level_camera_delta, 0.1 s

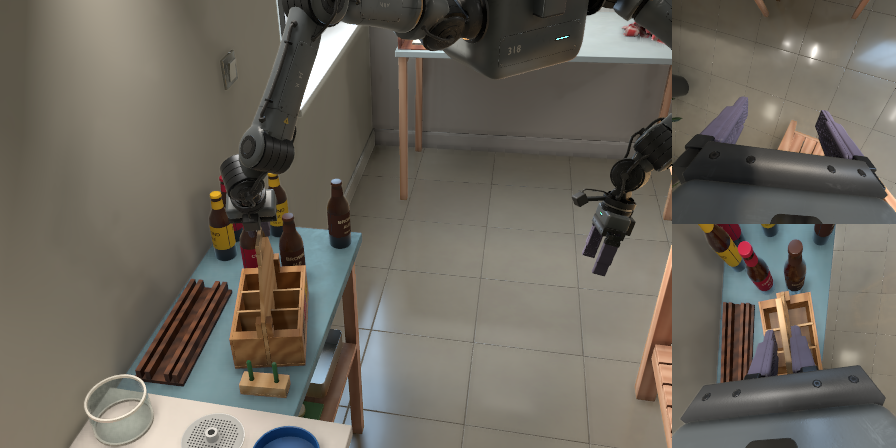R -211 797 1190, 0 88 48, 100 0 1, 22. L 524 953 1226, -29 94 -20, 12 25 96, 94. Camera 1074, -3 56 83, 100 6 0

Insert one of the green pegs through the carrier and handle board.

R500488497500501500500 L500500500
